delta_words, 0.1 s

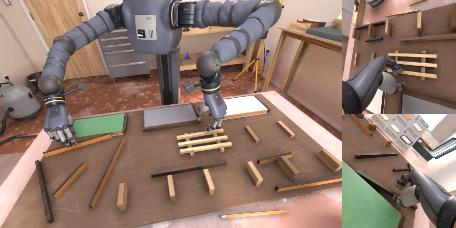R -406 429 404, 5 99 -13, 35 -14 -93, 21, tips 15 29 124, 23 65 125, 6 65 125, -10 40 66, -21 39 60. L 99 405 440, -31 90 30, -66 -43 62, 31, tips 15 -24 124, 23 -70 126, 6 -69 125, -10 -40 66, -21 -39 60. Base. Camera 482, -4 63 78, 100 6 0

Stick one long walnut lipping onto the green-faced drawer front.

R left 1 down 8 close 7t500504500i500496500m500496500r500500500l501500500 L right 0 open 1t500500501i500500500m500500500l500500500 B500500500
